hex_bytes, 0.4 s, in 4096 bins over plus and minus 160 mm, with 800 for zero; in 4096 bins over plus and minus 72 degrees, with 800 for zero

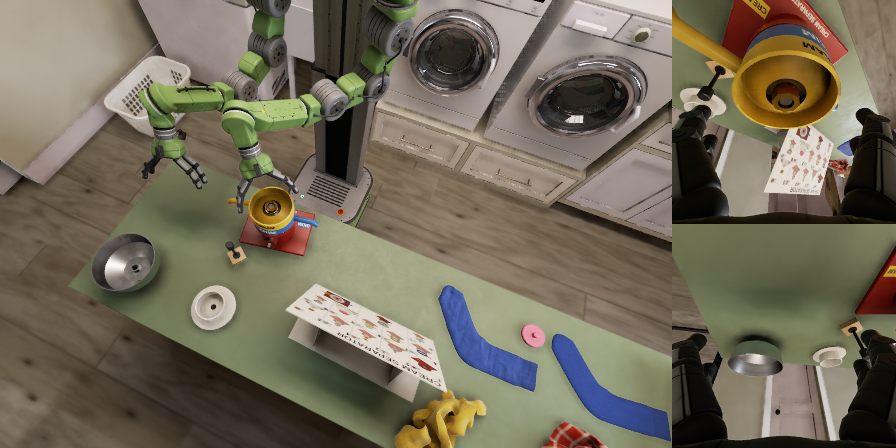R -490 891 573, -9 89 -45, 98 0 -19, 126, tips 19 -90 137, 18 89 137, -18 89 137, -18 -89 137. L -182 862 494, 20 88 -44, 92 -1 40, 126, tips 19 85 140, 18 -86 140, -18 -87 139, -18 87 138. Base. Camera 1080, 3 90 43, 100 -3 0

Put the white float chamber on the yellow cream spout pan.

7FD8058028008008000008008008008008008008008008008008008004B37739BD8D77FB97D10E80076A8238008C38278008CC834800731834800800800
